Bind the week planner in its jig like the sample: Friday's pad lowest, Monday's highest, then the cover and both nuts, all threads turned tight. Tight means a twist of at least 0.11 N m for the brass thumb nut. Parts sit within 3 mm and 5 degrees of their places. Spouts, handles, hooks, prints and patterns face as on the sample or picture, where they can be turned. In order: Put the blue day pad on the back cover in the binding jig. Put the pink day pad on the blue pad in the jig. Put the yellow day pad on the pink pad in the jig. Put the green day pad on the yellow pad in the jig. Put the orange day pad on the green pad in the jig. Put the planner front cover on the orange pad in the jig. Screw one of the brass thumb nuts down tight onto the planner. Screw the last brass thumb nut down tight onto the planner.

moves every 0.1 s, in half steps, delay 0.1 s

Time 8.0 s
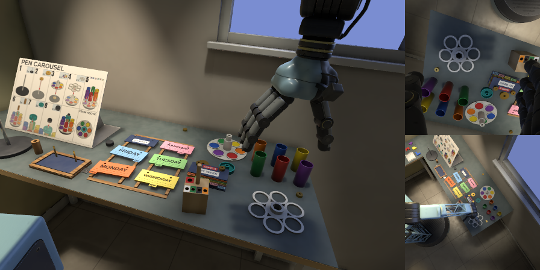C529 R556553346499600499400499500152t500408676i530590678m500590678r470590678e509406275

hold
R493500504t500503500i500497500m500497500r500497500
R483500509500502500500t500507500i500493500m500493500r500493500
R463500518t500510500i500490500m500490500r500490500
R443498529500504500500t500509500
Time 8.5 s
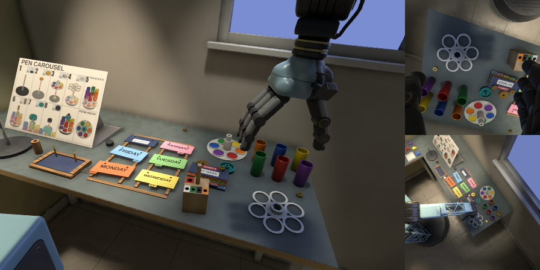C529 R552554349499600499400499501145t500414677i530583679m500583679r470583679e507406276

R423498542500506500500t500504501i500499500m500499500r500499500
R408500550500506500500t500497499i500500499m500500499r500500499
R401500554500506500500t500499499i500497499m500497499r500497499
R399500553500508500500t500502499i500496500m500496500r500496500
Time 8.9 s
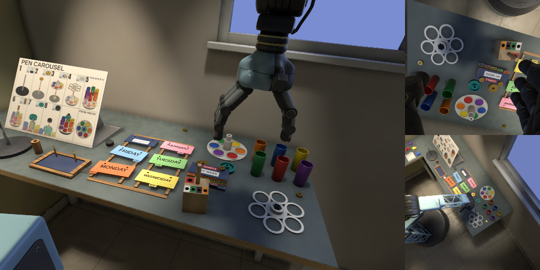C529 R531553360500600499400500507138t500417676i530578678m500578678r470578678e500404282

R401500554502508501500t500503500i500499500m500499500r500499500
R401500554502508501500t500509502i500495501m500495501r500495501
R401500552499506502500t500501500i500499500m500499500r500499500
R399500553499506502500t500501500i500499500m500499500r500499500
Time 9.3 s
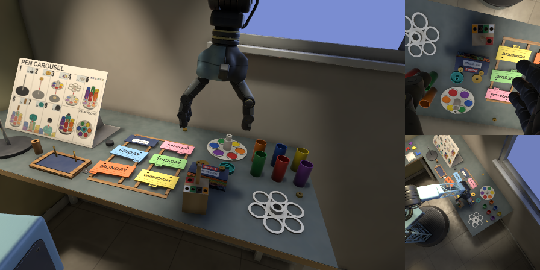C529 R512553370500600499401500512130t500422677i530575678m500575678r470575678e492403290

R399500553502506501500t500499499i500502500m500502500r500502500
R401500554502508501500
R401500554502508501500
R401500554499506502500
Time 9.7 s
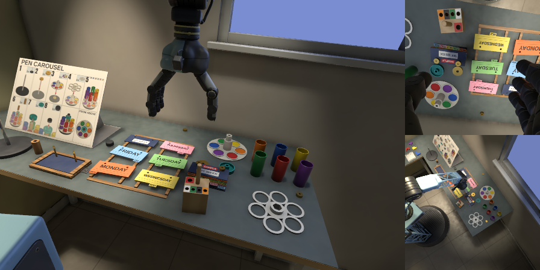C529 R491553382500600500402500518133t500421676i530577678m500577678r470577678e484403299

R399500553499506502500
R399498553502508501500
R399502553502508501500
R401508554502506501500
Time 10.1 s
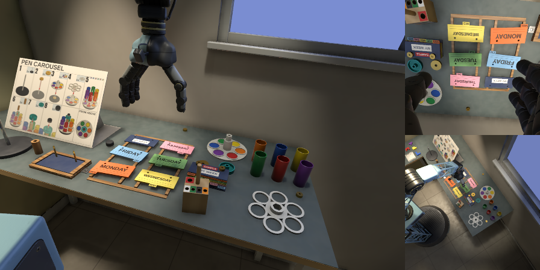C529 R466554394500600500403500524133t500421676i530577678m500577678r470577678e476406308

R406522551499506502500
R411538549499506502500
R421560541502506501500
R436582533502504501500
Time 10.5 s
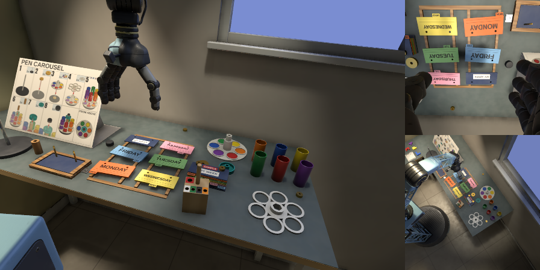C529 R450562403500600499404500528133t500421676i530577678m500577678r470577678e469413322

R455596524502502501500
R475606515502502501500
R489606507e496558562
R498602501
